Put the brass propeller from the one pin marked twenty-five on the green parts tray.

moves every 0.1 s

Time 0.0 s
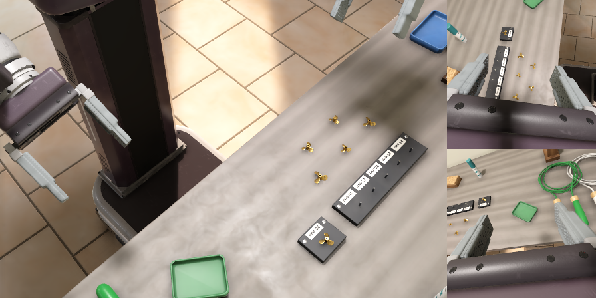C555 R459630330567551445432511427094e400542334 L553623390464567435428525565094e558518434

R500499501 L500499501
L498503495500498501500
L496508484501496502500
L493514473501494502500
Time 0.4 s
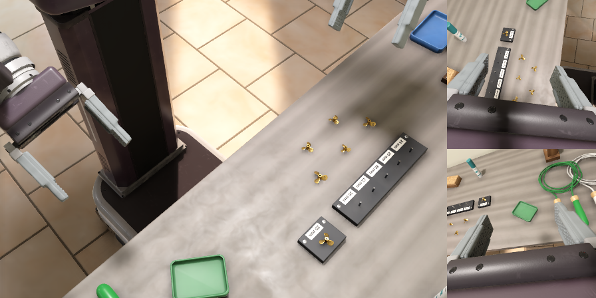C555 R459630331567551445432511427094e400542334 L552626385465567434426523563094e558519431

L491518465501491503500
L490522459501489504500
L489525455502488505500
L490527454502487505500
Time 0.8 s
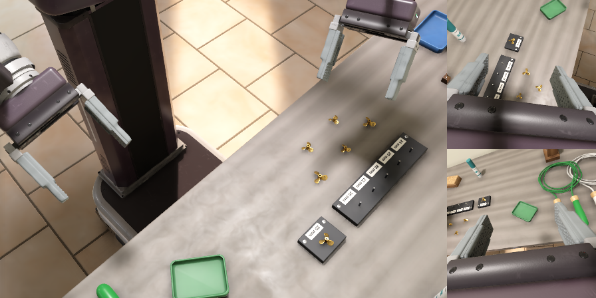C555 R459630330567551445432511427094e400542334 L547636366471566431415516551094e555528417

L489528454502487504500
L489529455502487504500
L489530455501487504500
L491532457501487504500
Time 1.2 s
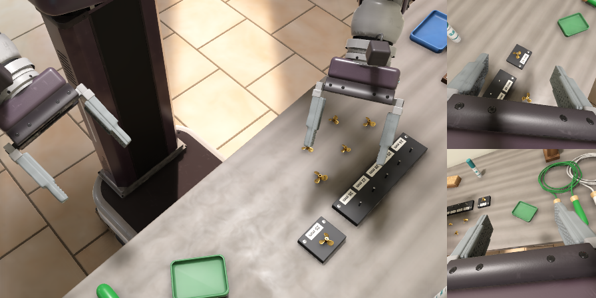C555 R458630330567551445432511427094e400542334 L543650346479567429407509535094e547541402

L491535459502487505500
L492534465501488504500
L494532472501489503500
L496527480501491503500
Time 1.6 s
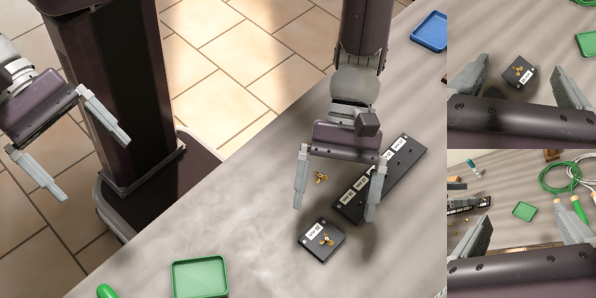C555 R458630330567551445432511427094e400542334 L540664331487568428402501520094e539557392

L498521488501493502500
L500512494500496501500
hold
L500500501
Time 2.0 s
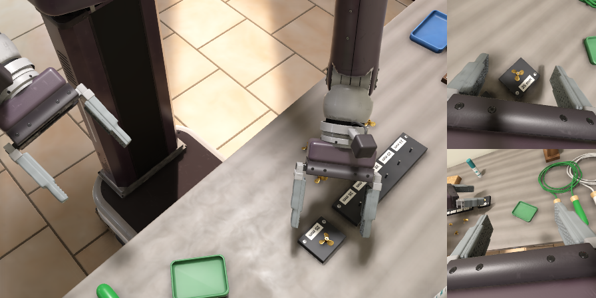C555 R459630330567551445432511427094e400542334 L540669329489568428401500515094e536564390

hold
hold
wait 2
L500498502
hold
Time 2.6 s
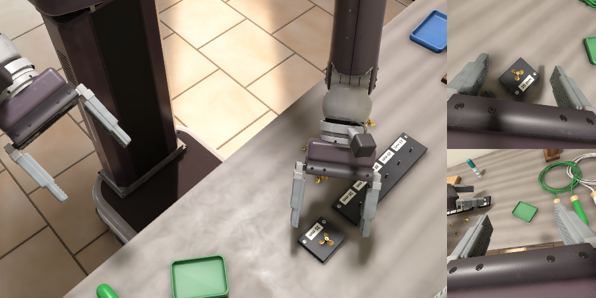C555 R459630330567551445432511427094e400542334 L540669329489568428401500515094e536564390

hold
L500500500500500500460
L501506498500500500460
L501511495500500500460
